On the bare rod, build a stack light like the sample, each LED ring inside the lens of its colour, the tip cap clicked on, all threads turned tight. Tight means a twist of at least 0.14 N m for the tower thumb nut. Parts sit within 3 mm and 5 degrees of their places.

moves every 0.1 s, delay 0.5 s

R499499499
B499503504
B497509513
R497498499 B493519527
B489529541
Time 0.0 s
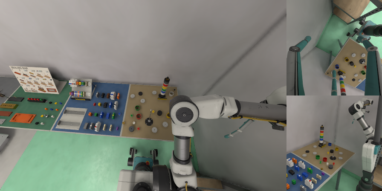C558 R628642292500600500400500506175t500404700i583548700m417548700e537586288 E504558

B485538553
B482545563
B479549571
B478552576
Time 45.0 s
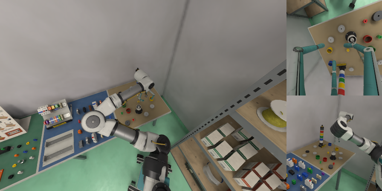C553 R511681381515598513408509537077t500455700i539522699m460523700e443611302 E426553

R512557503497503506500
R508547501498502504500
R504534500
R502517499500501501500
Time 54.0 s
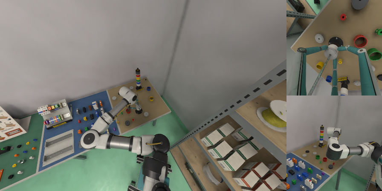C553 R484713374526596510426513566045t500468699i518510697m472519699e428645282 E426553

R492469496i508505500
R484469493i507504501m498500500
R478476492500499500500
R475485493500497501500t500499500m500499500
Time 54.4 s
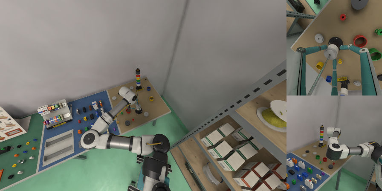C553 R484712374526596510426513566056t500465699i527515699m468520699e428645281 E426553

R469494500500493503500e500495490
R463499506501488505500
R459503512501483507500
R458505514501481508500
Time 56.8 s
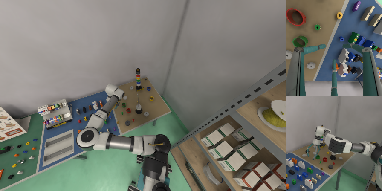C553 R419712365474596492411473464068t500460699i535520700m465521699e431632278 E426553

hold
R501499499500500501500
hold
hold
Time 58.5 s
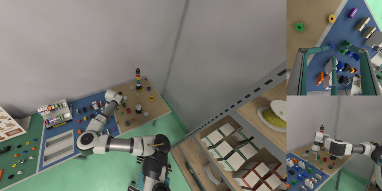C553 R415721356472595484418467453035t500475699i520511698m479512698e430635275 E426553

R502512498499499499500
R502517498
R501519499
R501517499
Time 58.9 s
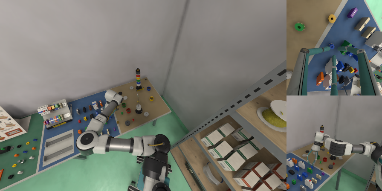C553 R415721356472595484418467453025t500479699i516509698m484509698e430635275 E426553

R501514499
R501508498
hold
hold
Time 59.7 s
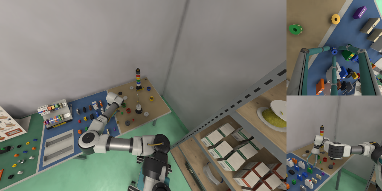C553 R415730355473595483418468452036t500475700i521512699m479512699e429640277 E426553

Rt500506500i496498500m505498500
Rt500512500i491495500m509495500
Rt500503500i498499500m501499500
Rt500505498i493496498m506496498
Rt500509497i488493496m512493496
Rt500513496i485492495m516491495
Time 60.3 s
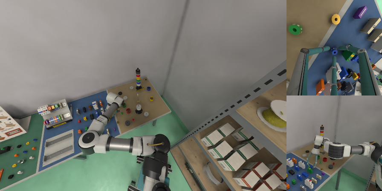C553 R415730355473595483418468452033t500477700i520511699m480512699e429640277 E426553

hold
Rt500509497
R501494499i486492495
R501485499
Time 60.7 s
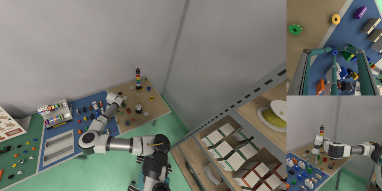C553 R415730355473595483418468452018t500485699i514507698m486507698e429640277 E426553

R506474501m513494495
R513464504
R523457509
R531450512
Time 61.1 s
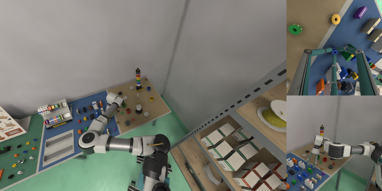C553 R415730355473595483418468452016t500486698i513507698m487507699e429640277 E426553

R537447514e509468518
R541445514500500500500
R542446513
R543446512500500500500e518458520
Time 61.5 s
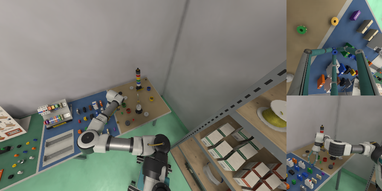C553 R419720357473595483418468452016t500486698i513507698m487507699e430635278 E426553

R542447512e524451521
R543446512e526452520
R543447512500500500500
R543448512
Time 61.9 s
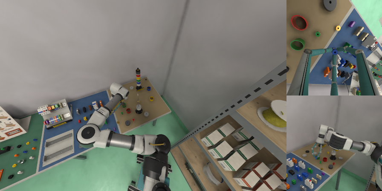C553 R432701362472595483418468452016t500486698i513507698m487507699e434623283 E426553

R544448512e529462519
R545448511e537456518
R546449511501500500500e538459518
R548452511e535468520
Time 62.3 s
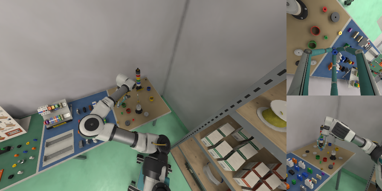C553 R448681367472594483418467452016t500486698i513507698m487507698e442606289 E426553

R549458511
R550465510
R547474508
R539483505
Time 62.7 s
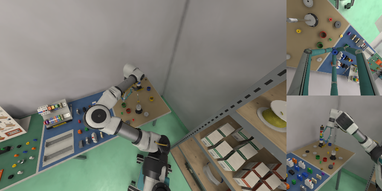C553 R462666371471594484418467452016t500486698i513507698m487507698e453592294 E426553

R526490502
R513495500
hold
hold
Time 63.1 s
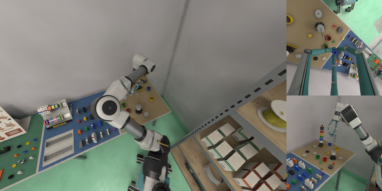C553 R478653375471595484418467452016t500486698i513507698m487507698e464584300 E426553

Ri486493495m514495495
hold
hold
hold
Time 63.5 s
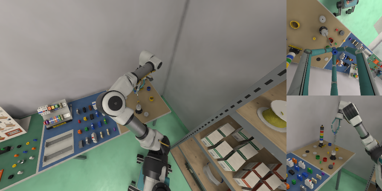C553 R485651376472595484418467452016t500486698i513507698m487507698e467582303 E426553

R504500498501500499500
R507500497502500498500
R510501497503500496500
R510501497503500496500
R508503498
R504504498
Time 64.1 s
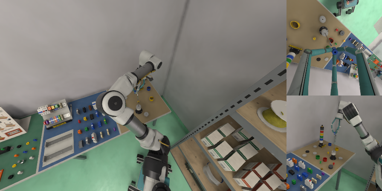C553 R485651376472595484418468452016t500486698i513507699m488508699e467582303 E426553

R502505498500500499500
R501506498e500501504
Re501501504
hold
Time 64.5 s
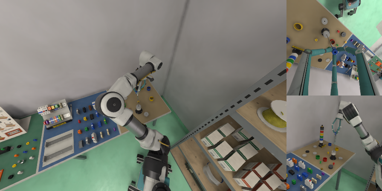C553 R488652376476596487417472451016t500486698i514507699m488508699e465583301 E426553

hold
Rt500508498i485494495m513493495
hold
R501500499
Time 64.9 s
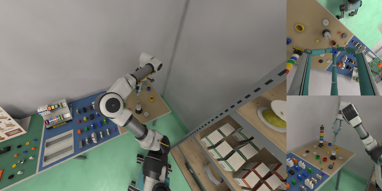C553 R489654376477596487417473451016t500486698i513507699m488508699e465583301 E426553

R501509499
R500521499500500501500
R501535499499500502500
R501545499499500503500
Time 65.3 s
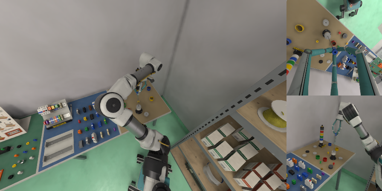C553 R489654376477596487417473451016t500486698i513508698m487507699e465583301 E426553

R502551499498500504500i485493495m514495495e498511522
R502555499498500504500e498512524
R502557499e498514526
R502559499499500502500e495517525
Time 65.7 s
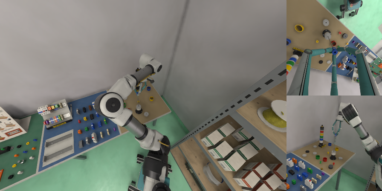C553 R489659376476596487417473451016t500486699i513508698m487507699e464585303 E426553

R501558498e493520524
R501555498e494521524
R501545498e495518520
R500534498e497514516
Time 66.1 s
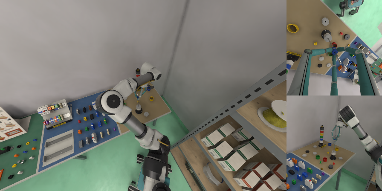C553 R489677376472595484418468452016t500486699i513508699m487508699e463588310 E426553

R500521498
R501513498
R500506498
hold
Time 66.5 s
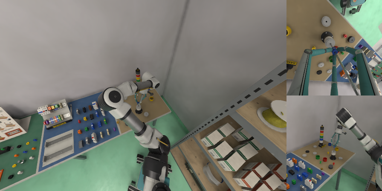C553 R489697376471594483419467452016t500487699i513508699m487508699e461595317 E426553

hold
R501499499t500505498i489494496m511496496
Rt500502500i496498499m504499499
R501498499t500499500i501500500m499500500
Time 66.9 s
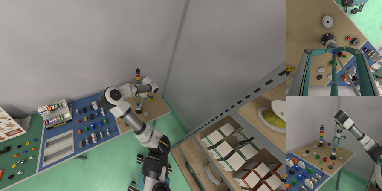C553 R489706375471594484419467452016t500487699i513508699m487508699e460597319 E426553

R501497499t500499500i501501500m499500500
R501488499t500498500i501501500m499501500
R503478500t500497500i502501500m498501500
R512472505t500493500i504502500m495503500
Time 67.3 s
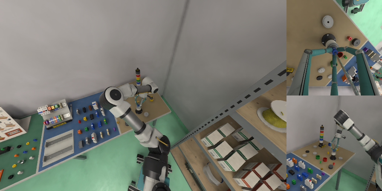C553 R489706376471594484419467452017t500486698i513508699m487508699e460597319 E426553

R521475511t500488500i510505500m490505500
R528483521500502500500t500484500i514507500m486508500
R530491531500504500500t500484500i514508500m486508500
R527500542500506500500
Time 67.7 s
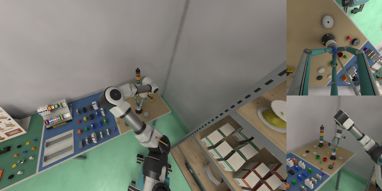C553 R489704376471594484419467452021t500484699i515509699m485509699e461596318 E426553

R523508552500508500500t500496500e527518547
R519514559500510500500t500499501e529523549
R517517561500512500500e529526547
R518516561501514500500e530529545
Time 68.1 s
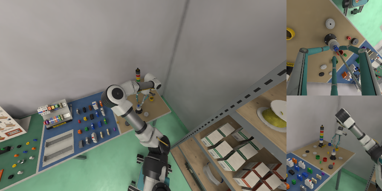C553 R496696381471594484418467453050t500468699i528516699m473516699e466595324 E426553

R519514561501515500500e532531543
R520514560501515500500e535532541
R520515560501514500500
R520518559501513500500
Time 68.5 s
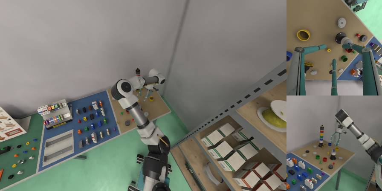C553 R504700402469594487413467463065t500461700i534519699m466520699e475601339 E426553

R519520559501512500500
R517522557501510500500
R516522553501508500500
R513520541501506500500
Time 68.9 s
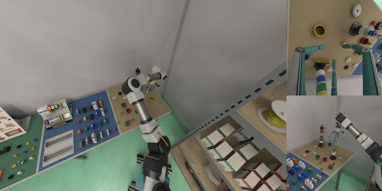C553 R509705421468594491408467477065t500461700i534519699m466520699e487611353 E426553

R509515527502504500500
R504508513
hold
hold
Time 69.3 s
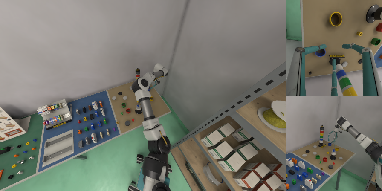C553 R515713442467594495406467490065t500461700i534519699m466520699e501625364 E426553

hold
hold
R501499498
hold
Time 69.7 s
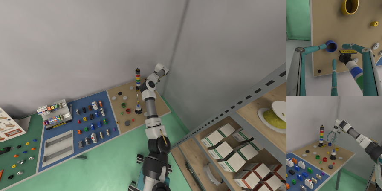C553 R518719452468595497406467493065t500461700i534519699m466520699e508632367 E426553

hold
hold
hold
hold
R500499497
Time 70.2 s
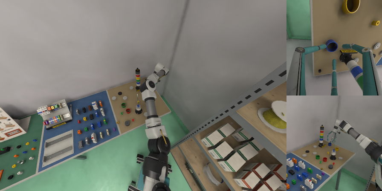C553 R518719452468595498406467493065t500461700i534519699m466520699e508632367 E426553

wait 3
R500505497500501500500
R499512496
R500519496
R500520497
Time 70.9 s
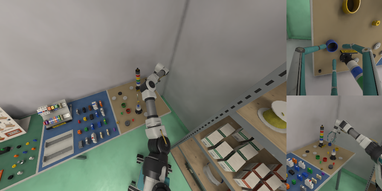C553 R518719452468595498406467493065t500461700i534519699m466520699e508632367 E426553

R501519497
R501515498
R501509498
R500503498
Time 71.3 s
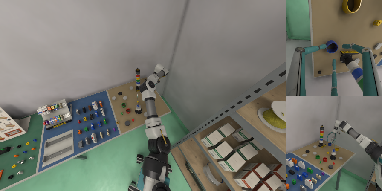C553 R518722452468595498406468494065t500461700i534519699m466520699e508633367 E426553

hold
hold
Rt500503500i498499501m502499501
Rt500509500i493496501m507496501
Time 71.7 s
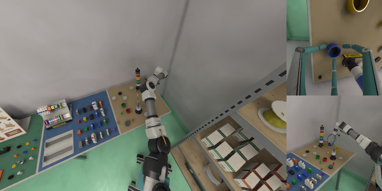C553 R518729452468595498406467494065t500461700i534519699m466520699e508635368 E426553

Rt500512500i490494500m510494500
Rt500503499i496498499m504498499
Rt500506498i491495497m509495497
Rt500511497i487493496m513492496
R500496498i487493497m513492497
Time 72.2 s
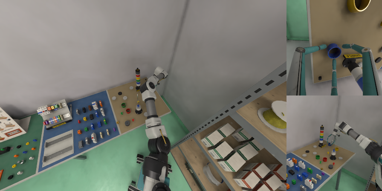C553 R518729452468595498406468494059t500465700i531518700m469518700e508635368 E426553

R500487497m513492497
R499474497i488493497m513491497
R497458493
R494446488
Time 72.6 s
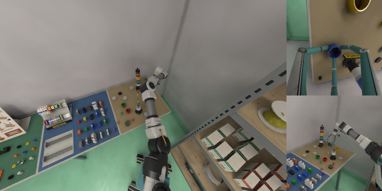C553 R518729452468595498406468494046t500471699i525515699m474516699e508635368 E426553

R489441480
R484441474
R480445467
R478448463
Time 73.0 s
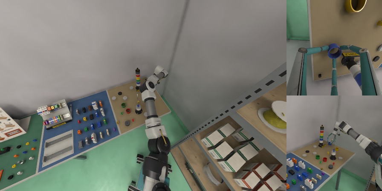C553 R517722451468595498406468494046t500471699i525515699m474515699e507632367 E426553

R478451459
R478452457
R478454456e474470469
R478454455
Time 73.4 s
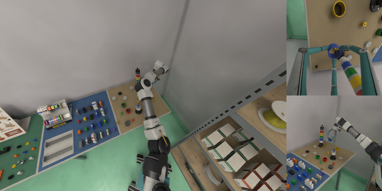C553 R512702444467595499406467494046t500471699i525515699m474515699e497619360 E426553

R479455455
R480455454
R480456454
R479456453
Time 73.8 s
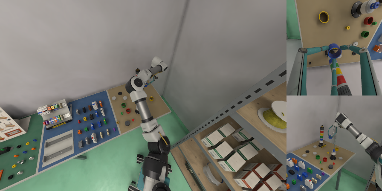C553 R505686430468595499406467494046t500471699i525515699m474515699e484607348 E426553

R479457452
R479458452
R479460450e490477456
R479464450e496473452
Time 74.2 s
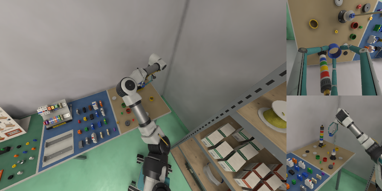C553 R498671415468595499406468494046t500471699i525515699m474515699e475597334 E426553

R482472451e496478454
R485483454e491489461
R488493462
R491498470
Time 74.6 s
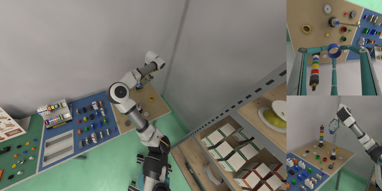C553 R490656399468595499406468494046t500471699i525515699m474515699e467590318 E426553

R496499482
R499499491
hold
hold
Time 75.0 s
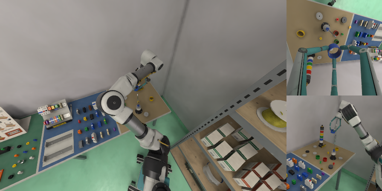C553 R484650383468595499406468494046t500471699i525515699m474515699e464584302 E426553

hold
hold
Ri489492498m513490497
hold
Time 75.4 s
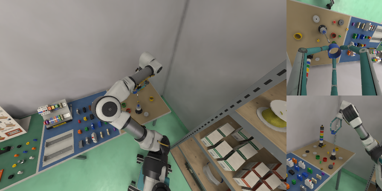C553 R482650379467595498406467494046t500471699i525515699m474515699e463584298 E426553

hold
hold
hold
R501498499
hold
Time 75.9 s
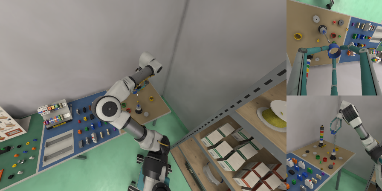C553 R482650379467595498406467494046t500471699i525514699m474515699e463584298 E426553

hold
R510500493500500499500
R518503488500500497500
R520510487
R514518489499500498500
R508531494
R504541497i488494496m512491496e494510512
R502551498500500501500
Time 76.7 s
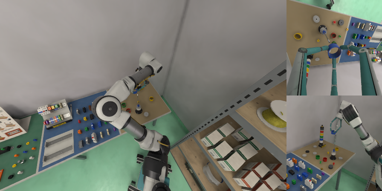C553 R484650378468595498405468494046t500471699i525514699m474515699e463584297 E426553

R502557499500500502500
R502561498500500503500
R502563499i490493497e493517525
R501564498e493518524
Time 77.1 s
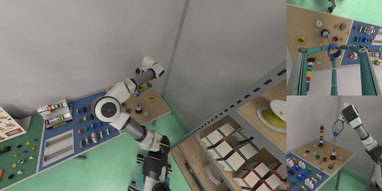C553 R489658376470595497405470494046t500471699i525514699m474515699e461586299 E426553

R501563498
R501554498
R501542499
R501527499
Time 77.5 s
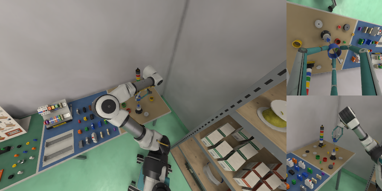C553 R489678376468595497406468494046t500471699i524514699m473514699e459590305 E426553

R501516498
R501507498
hold
hold
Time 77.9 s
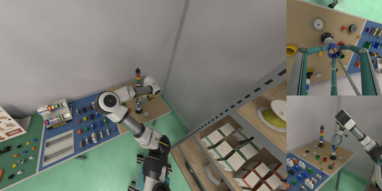C553 R489699375467594496406467494046t500471699i525514699m473514699e457597312 E426553

hold
Rt500508498i492494498m510493497
Rt500503499i497498499m503498499
R500498499t500499500i501500500m499500500
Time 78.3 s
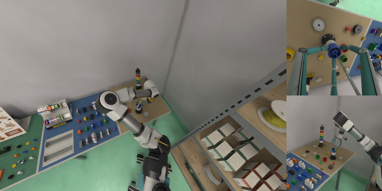C553 R489705375467594497406467494046t500471699i525514699m474515699e456599314 E426553

R500496499t500499500i501501500m499500500
R501486499t500498500i501501500m499500500
R503476499t500498500i502501500m498501500
R512469499t500494500i505503500m495503500
R521470500t500489500i510506500m491506500e515486505
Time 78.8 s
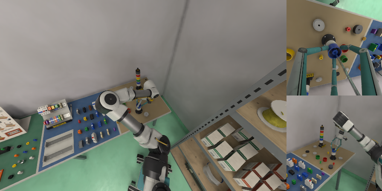C553 R489705375468595497406467494047t500471699i526515699m473516699e456599314 E426553

R529477504500499500500t500488500i510506500m491506500
R531485512500497499500
R525494527500494497500t500497501
R516501543501491496500i502501501
